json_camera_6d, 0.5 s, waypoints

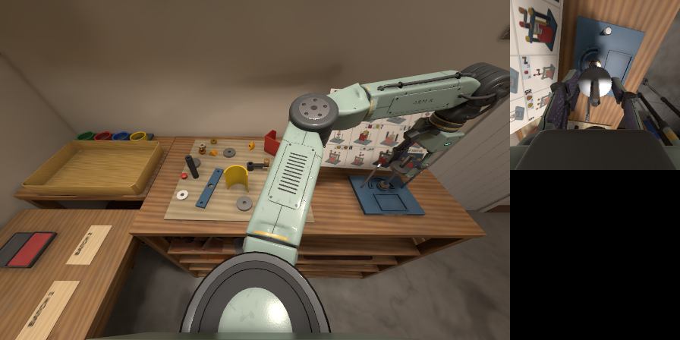R 472 -16 541, 0 66 75, 18 74 -65, 54. Base. Head 0 49. Camera 1338, 0 -66 -75
{"arm": {"position": [0.472, -0.016, 0.541], "rotation": [0.983, -0.135, 0.121, 0.181, 0.738, -0.650], "gripper": 0.054}, "base": [0.000, 0.000, 0.000], "head": [0.002, 0.848]}

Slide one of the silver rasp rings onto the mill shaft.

{"arm": {"position": [0.472, 0.012, 0.574], "rotation": [0.985, -0.130, 0.114, 0.173, 0.738, -0.652], "gripper": 0.045}, "base": [0.000, 0.000, 0.000], "head": [0.004, 0.844]}
